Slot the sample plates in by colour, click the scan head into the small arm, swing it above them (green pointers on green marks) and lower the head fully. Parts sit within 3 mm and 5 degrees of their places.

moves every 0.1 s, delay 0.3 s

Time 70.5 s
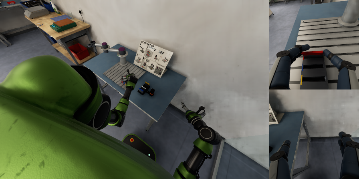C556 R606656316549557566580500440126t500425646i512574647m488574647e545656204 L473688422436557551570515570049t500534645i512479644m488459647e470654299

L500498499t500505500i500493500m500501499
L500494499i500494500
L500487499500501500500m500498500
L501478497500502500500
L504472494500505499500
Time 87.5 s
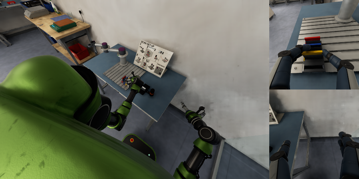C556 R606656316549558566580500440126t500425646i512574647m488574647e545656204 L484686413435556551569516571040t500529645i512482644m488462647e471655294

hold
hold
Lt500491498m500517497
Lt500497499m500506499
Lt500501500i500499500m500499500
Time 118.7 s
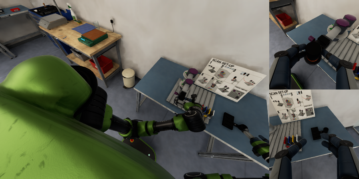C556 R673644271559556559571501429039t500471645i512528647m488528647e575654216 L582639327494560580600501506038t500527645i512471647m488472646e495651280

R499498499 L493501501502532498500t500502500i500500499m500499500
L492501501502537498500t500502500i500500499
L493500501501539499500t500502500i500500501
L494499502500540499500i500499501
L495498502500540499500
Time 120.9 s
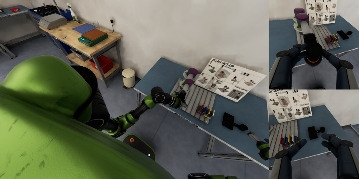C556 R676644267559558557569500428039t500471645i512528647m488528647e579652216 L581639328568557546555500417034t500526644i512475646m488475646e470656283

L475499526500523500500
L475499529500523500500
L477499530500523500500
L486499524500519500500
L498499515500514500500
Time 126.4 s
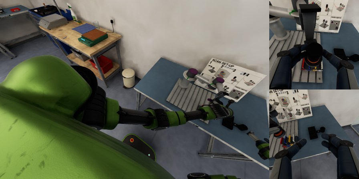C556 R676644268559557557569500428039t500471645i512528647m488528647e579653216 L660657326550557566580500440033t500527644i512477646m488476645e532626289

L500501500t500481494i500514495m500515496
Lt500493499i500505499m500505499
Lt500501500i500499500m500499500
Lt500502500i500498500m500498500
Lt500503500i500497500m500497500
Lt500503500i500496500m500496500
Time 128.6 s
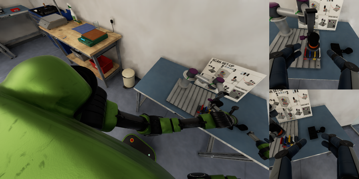C556 R675644268559557557569500428039t500471645i512528647m488528647e579653216 L649649310550557565579500439070t500544645i512457646m488458647e522635281

hold
hold
L498499499
hold
hold
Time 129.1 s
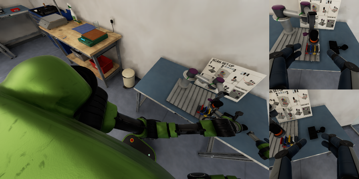C556 R675644268559558557569500428039t500471645i512528647m488528647e579653216 L642643301549557566580500440070t500544645i512457646m488458647e518638277

hold
hold
L497499501
hold
hold
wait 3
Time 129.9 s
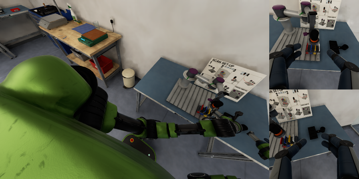C556 R675644268559558557569500428039t500471645i512528647m488528647e579653216 L642643301549557566580500440070t500544645i512457646m488458647e518639277

hold
hold
hold
hold
hold
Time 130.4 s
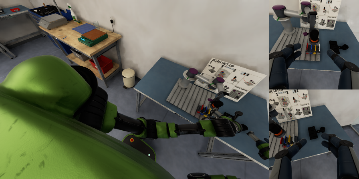C556 R675644268559558557569500428039t500471645i512528647m488528647e579653216 L642643301549557566580500440070t500544645i512457646m488458647e518639277

hold
hold
hold
hold
hold
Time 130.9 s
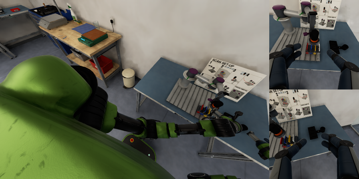C556 R675644268559558557569500428039t500471645i512528647m488528647e579653216 L642643301549557566580500440070t500544645i512457646m488458647e518639277

done
